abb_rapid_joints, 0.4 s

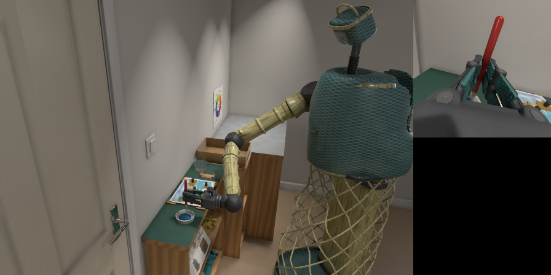R joints 54 20 90 91 -32 104 102, 826 -37 130, 87 -50 0, -50 -87 1, 12. Torso joints 795. Camera 1033 1161 944, -23 -89 -38, -97 24 1
MoveAbsJ [53.8,19.9,89.5,90.9,-31.8,104.3,101.5], vmax, fine, tool0;
g_MoveTo 12.5;
Set_torso [795.3];

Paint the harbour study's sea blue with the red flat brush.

MoveAbsJ [53.9,20.2,89.7,91.6,-31.8,104.6,101.6], vmax, fine, tool0;
g_MoveTo 0.0;
